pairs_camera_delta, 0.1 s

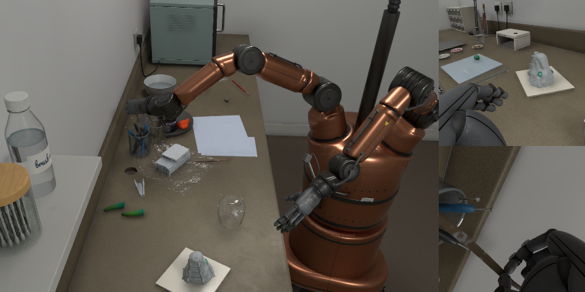R -306 -138 1572, -22 -17 96, -97 11 -20, 0, tips 15 28 91, 17 42 91, 5 37 57, -8 35 51. L 178 189 1240, -69 44 58, 33 -52 79, 81, tips 12 19 99, 18 -97 100, 3 -98 101, -11 -98 98. Camera 957, 4 -83 -56

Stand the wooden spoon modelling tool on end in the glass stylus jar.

R: position x=-1 y=+10 z=+3 rotation rx=+2.1 ry=+2.6 rz=-0.3 thumb thumb_x=+1 thumb_y=+3 thumb_z=-1 index index_x=+0 index_y=-3 index_z=-2 middle middle_x=+0 middle_y=+0 middle_z=+0 ring ring_x=+0 ring_y=+0 ring_z=+0 | L: position x=+0 y=+0 z=+0 grip=-1 thumb thumb_x=+0 thumb_y=+1 thumb_z=+1 index index_x=+0 index_y=+0 index_z=+0 middle middle_x=+0 middle_y=-1 middle_z=-1 ring ring_x=+0 ring_y=+0 ring_z=+0
